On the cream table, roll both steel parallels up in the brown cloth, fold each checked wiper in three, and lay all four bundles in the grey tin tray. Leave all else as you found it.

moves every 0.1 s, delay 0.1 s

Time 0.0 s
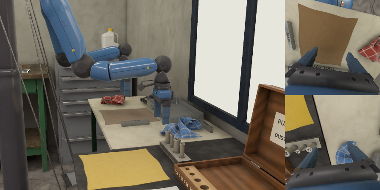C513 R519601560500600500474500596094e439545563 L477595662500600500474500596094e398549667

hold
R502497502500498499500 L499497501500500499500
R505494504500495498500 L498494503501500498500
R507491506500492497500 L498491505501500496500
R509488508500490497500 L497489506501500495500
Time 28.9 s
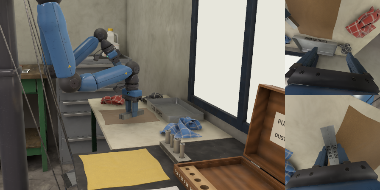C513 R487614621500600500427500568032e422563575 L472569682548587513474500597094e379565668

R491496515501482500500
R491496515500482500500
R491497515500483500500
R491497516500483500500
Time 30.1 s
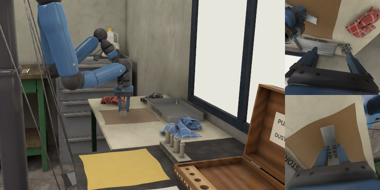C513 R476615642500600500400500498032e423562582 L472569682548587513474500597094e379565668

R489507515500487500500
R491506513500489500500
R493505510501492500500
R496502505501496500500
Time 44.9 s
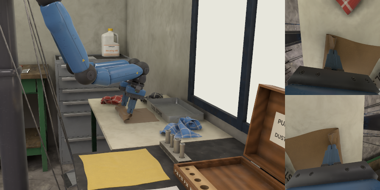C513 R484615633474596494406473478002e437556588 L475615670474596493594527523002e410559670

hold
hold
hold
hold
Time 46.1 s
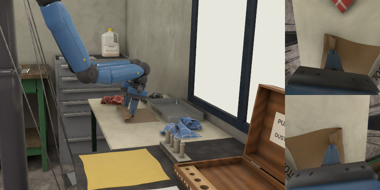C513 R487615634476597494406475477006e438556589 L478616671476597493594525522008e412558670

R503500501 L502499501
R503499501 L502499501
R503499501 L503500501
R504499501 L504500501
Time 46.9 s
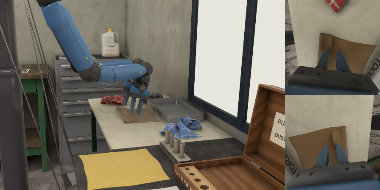C513 R491615635477597493406476477028e441554590 L482615672477597494595523522028e415557670

R509498503501500496500 L508497502501500497500
R509497503501500496500 L509497503501500496500
R509495502501500495500 L509496503501500495500
R510494503502500495500 L509494503502500495500
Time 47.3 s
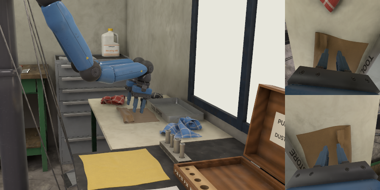C513 R495614636483598495404482477028e442554591 L486614673484599495596517523028e416557671

R510493503502500495500 L510493503502500495500
R510492503502500494500 L510492503502500494500
R508492503501500494500 L508492503502500495500
R506494502501500496500 L506494502501500496500
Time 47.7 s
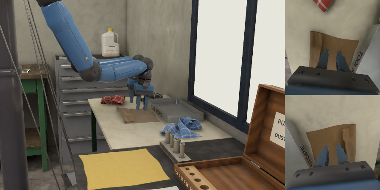C513 R500611637492600497403491476028e441554590 L491611674492600498597508523028e416557671

R503497501501500498500
hold
hold
R507503501500500499492 L508503502501500499492
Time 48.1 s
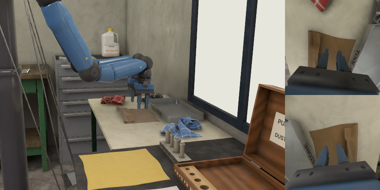C513 R501610638495600498403494476028e441554590 L492610675495600498597506523028e415557671

R515507502501500498500 L516506504501500498500
R521509503501500498500 L521508505501500497500
R523511503501500497500 L524510506501500497500
R521511504501500497500 L522511506501500497500
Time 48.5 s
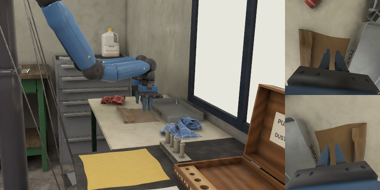C513 R508613639497600499403497476020e444552592 L499613676498600500597502524020e420555671

R517511503501500498500 L518511505
R512510501 L512510503
R507510500 L507510501500500499500
R504510501 L504510501
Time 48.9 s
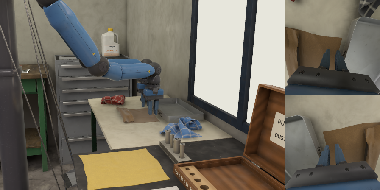C513 R515618639499600500403499476020e450548594 L507618678500600500597500524020e427551672

R503510501 L504510501
R503508500 L503509500
R502507500 L502506500
L501503500
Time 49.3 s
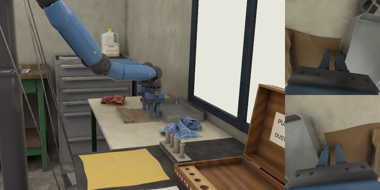C513 R516622639500600500403500476020e452546595 L508622678500600500597500524020e429549672

hold
hold
hold
R500500500
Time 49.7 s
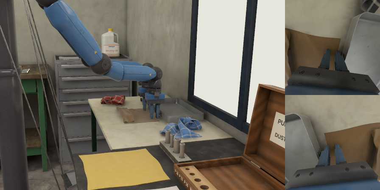C513 R517623639500600500403500476020e452546595 L508623678500600500597500524020e430549672

R500501500 L500501500
R500501500 L500502500
R500501500 L500502500
R500502500 L500503500
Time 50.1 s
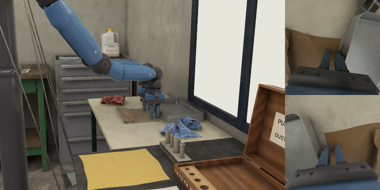C513 R517623639500600500403500476020e452546595 L508623678500600500597500524020e430549672

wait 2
R500503500 L500502500
R500503500500500500496 L500503500500500500496
R499503500 L499503500
R498502499500500500490 L498503499500500500490
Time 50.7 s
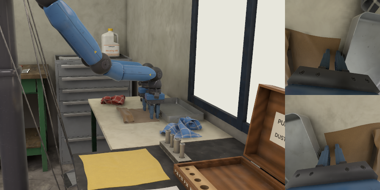C513 R517623639500600500403500476020e453546595 L508623678500600500597500524020e430549672

R497502499 L498503499500500500495
R497503499499500501495 L497503499500500501495
R496503499499500501495 L495503499500500501495
R496503498500500500500 L495503499500500500495
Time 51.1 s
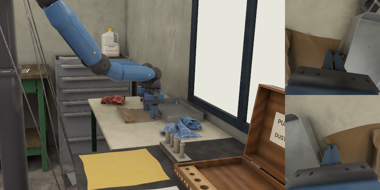C513 R516623639500600500403500476004e452547595 L508623678501600500597499524010e429549672

R496503498 L496503499
hold
L498503500
hold
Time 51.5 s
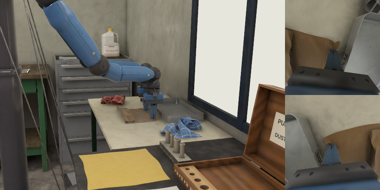C513 R515623639501600500403501476002e451548594 L507623677501600500597499524001e428550672

hold
R498500499 L497500500
R496496498500500500500 L496496499
R496492498500500499500 L496492499500500499500
R496490498500500498500 L496489499
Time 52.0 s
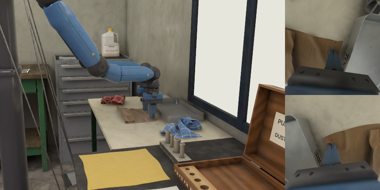C513 R514622639501600500403501476002e449549594 L506622677501600500597499524000e427551672

R496490499 L496490499501500499500
R496492499 L497492499
hold
hold
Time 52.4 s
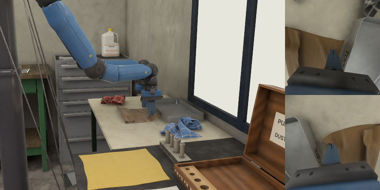C513 R512618638502600500403502476002e446551592 L504618677502600501597497524000e423553671

hold
hold
L501500500499500500526
L502500500
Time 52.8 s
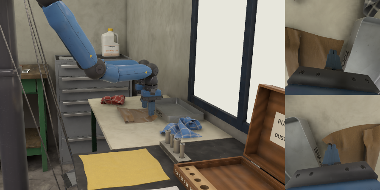C513 R512618638502600500403502476002e446551592 L504618677502600501597498524000e423553671

L503501501500499501500
L504501501
L504501500499500501500
L503503500
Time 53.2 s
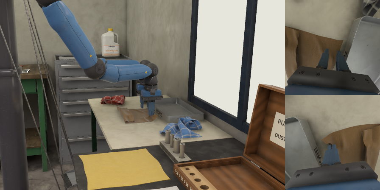C513 R512618638502600500403502476002e446551592 L506619677501600500597499524026e426552671

L502505500
L501506500
L500506500
L500506500
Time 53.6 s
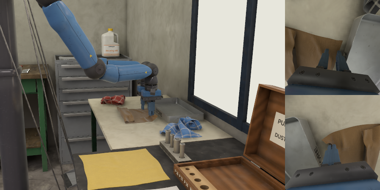C513 R512618638502600500403502476002e446551592 L507621677500600500597500524026e427550672

L500504500
hold
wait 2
L499501500
L500502500
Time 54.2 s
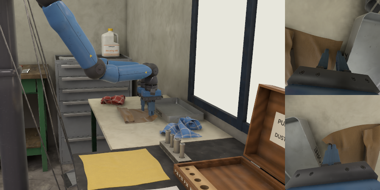C513 R512618638502600500403502476002e446551592 L507623677500600500597500524026e428550672

L500503500
L500504500
hold
hold
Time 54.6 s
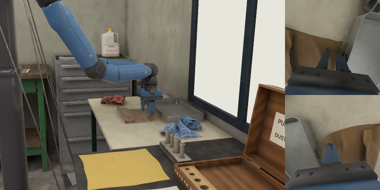C513 R512618638502600500403502476002e446551592 L507623677501600500597499524026e428550672

R501500500 L499503500
hold
L499504500500500501496
hold
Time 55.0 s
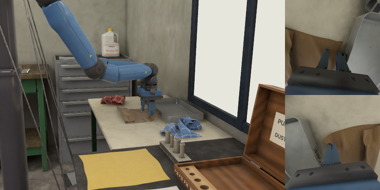C513 R512618638502600500403502476002e446551592 L507623677501600500597499524026e428550672

L498503499500500500492
L497503499
L497504499500500500494
hold
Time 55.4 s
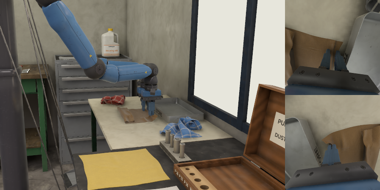C513 R512618638502600500403502476002e446551592 L507623677501600500597499524018e428550672

L497504500500500501496
L497503500
L497503499499500500494
L496503499499500500494
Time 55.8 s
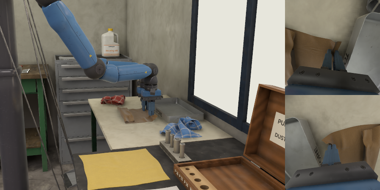C513 R512618638502600500403502476002e446551592 L506623677500600500597500524012e427551672

L496504499
hold
hold
L498504500500500501490
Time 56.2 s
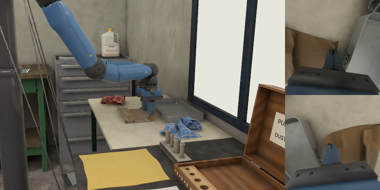C513 R512618638502600500403502476002e446551592 L505623677501600499597499524006e426551672

hold
L498504500
hold
hold
R499497500501500499500 L496499499501500500500
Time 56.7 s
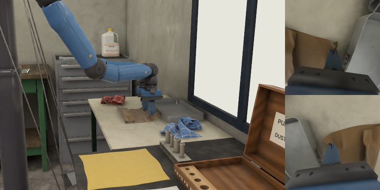C513 R512618638502600500403502476002e446551592 L505623677501600499597499524002e426551672

R497495500501500498500 L493493499501500499500
R494493499 L490488498501500498500
R493491498501500498500 L490483498501500497500
R493490498501500497500 L490482497502500497500
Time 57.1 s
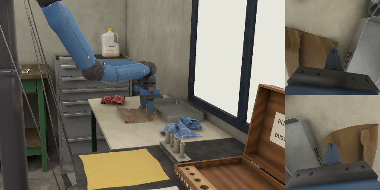C513 R511616638504600501403505476002e444553591 L502619676503600501597497524002e422554671

R491490498501500497500 L489482497502501497500
R490489498501500497500 L488483496501501497500
R489489497501500497500 L487486496501500496500
R486489496502500495500 L485487496502500495500
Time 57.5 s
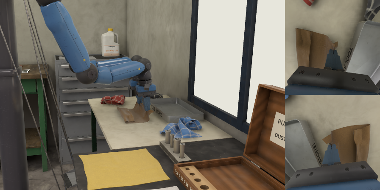C513 R507611637509600503403510476002e438556588 L497611675509600503597491523002e413558670

R483488495502500494500 L483487495502500494500
R481488494502500494500 L481488494502500494500
R480488494502500493500 L481490494502500494500
R480491493502500493500 L481492494502500493500
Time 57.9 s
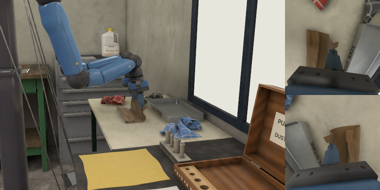C513 R499606635519598506405520477002e429560582 L489606673518598505595481523002e402562669

R481494494502500493500 L481494494502500493500
R481496494502500493500 L481496493502500493500
R480497494502500493500 L480497493503500492500
R480497494502500492500 L480497494503500492500
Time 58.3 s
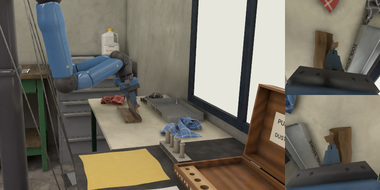C513 R490603633530595508408531478002e418563574 L481603670529595508593470522002e388564668

R480497494503500492500 L480498494502500492500
R480500493503500492500 L480499494502500492500
R480502493502500492500 L480501494503500492500
R480505494502500492500 L481505494503500492500
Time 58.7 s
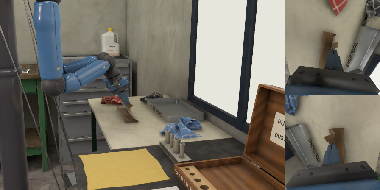C513 R481602630542590511412543479002e407565564 L471602668541591512588458521002e371564669

R481507494503500493500 L481508494502500492500
R483509495502500494500 L483509494502500493500
R485511495502500494500 L485510495502500494500
R487512496502500495500 L486512496501500495500
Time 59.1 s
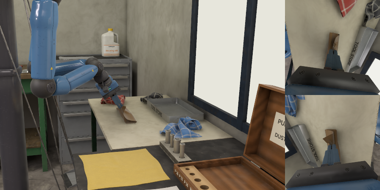C513 R473606628551585514418553480002e400564554 L463606665551585515583447520002e357562673

R488514496501499496500 L488513496501500496500
R490513497501499497500 L490512497501500497500
R492509498501500498500 L493510498501501498500
R496505499 L496506499
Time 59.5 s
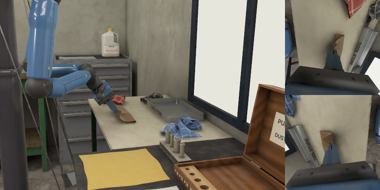C513 R468611627556581516421558481002e398562547 L458611664556582516579442519002e349559676

R499502499 L499501500500500499500
R500500500 L500500500
hold
hold
hold
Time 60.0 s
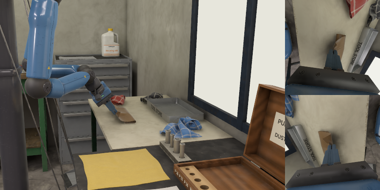C513 R467612626557581516421559481002e398562546 L458612664557581516579441518002e348559677

R498503499501500497500 L498503499501500498500
R495507498501500495500 L496507499501499496500
R494510498501500496500 L495509499501499496500
R494511498501500497500 L496510498501500496500
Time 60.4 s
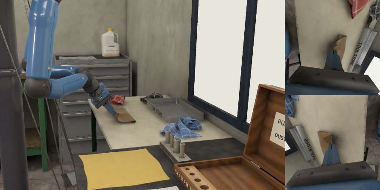C513 R466614626560578517424562482002e398562544 L456615664559579517577438518002e347558679

R496510499 L497510498
R498510500500500499500 L498509499
R499508500 L499509500
R499507499 L499507500
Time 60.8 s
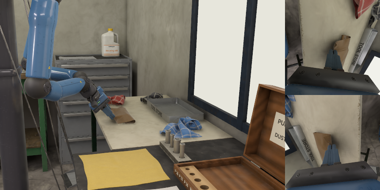C513 R464618626562576517426564482002e398562542 L455618663562577517575436518002e346558681

L499503500
hold
hold
R499500500500500500514 L499500500500500500514
R499499500 L498499499
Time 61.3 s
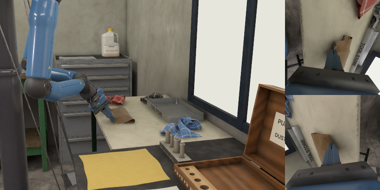C513 R464620625562576517426565482002e398562542 L455620663562577517575436518002e346558681

R498499499 L497499499500501500500
R497498499 L496499499
R496498499 L496499499
R496499499500501501500 L496498499
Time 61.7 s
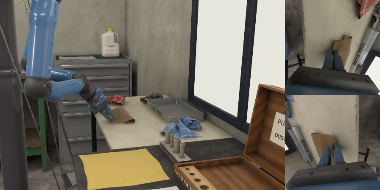C513 R463620625562576517426564482016e398561542 L454620663562577517575436517015e345557681

R495499498 L496499498
R495499498500500500500 L495499498
R494500498 L494499498
R493500498 L493499498
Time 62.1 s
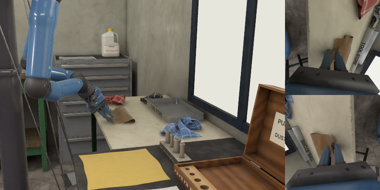C513 R461619625562577516425564483016e399561540 L452620662562577517575436517016e344556683

R493499498 L493500498
R493499498 L494499498
R494496498500500502500 L494496498499500501500
R495492498499500504500 L494492498499500503500
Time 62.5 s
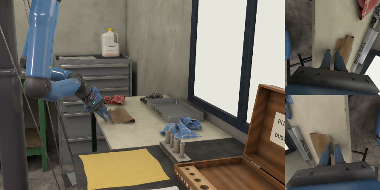C513 R458619624562577517425564483016e400561538 L449619662562577517575436517016e343555686

R495488499498500506500 L495488498498500506500
R495485499498500507500 L495485498498500507500
R496486499498500506500 L496486498498500507500
R496488499498500505500 L497489499498500506500
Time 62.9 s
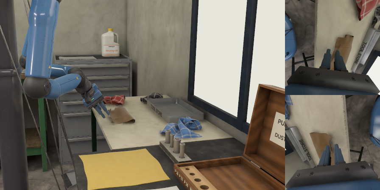C513 R455614623555582515420557482016e399560538 L447614661556582515579442519016e342555685

R498493499499500503500 L498494500
hold
hold
hold
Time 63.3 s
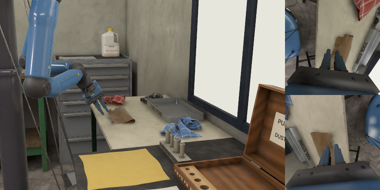C513 R455611623551585514418553481016e398561539 L446611661551585514582447520016e342555684

R503496495502503501524 L504498499499500502540
R507493490504506501500 L508497498499500504540
R509490485505509502500 L511496498499500505540
R511488482506511502500 L512495498498500507540
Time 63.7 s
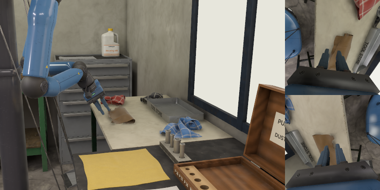C513 R456609621551585514416553486023e397560538 L447611660549586513584449520025e344557682

R512486481507512502500 L513494497498500508534
R513485480507512502500 L514494497498500508500
R514485479508513502500 L515495497497500508500
R514485478508514502500 L515495497497500508500
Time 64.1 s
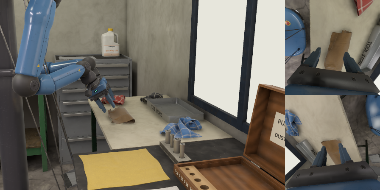C513 R462603611551585514414550510040e390558535 L454608659537592510590461521074e354561676

R514484480508514502500 L514496497498500508500
R514485481508513503500 L514497497498500507500
R514486484507513503500 L512498497498499506500
R513486486506513502500 L511500497499499505500
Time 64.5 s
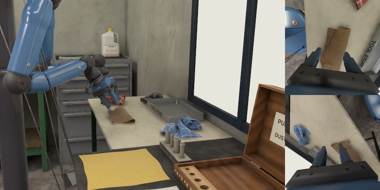C513 R467597603551585515416545531040e381557538 L460607657527596507593472522074e367564671

R513487487507513503500 L510501496499500505500
R515487487507514503500 L510501496498500505500
R516486487507515503500 L510501497498500505500
R516485488508515503500 L510502497499500505500
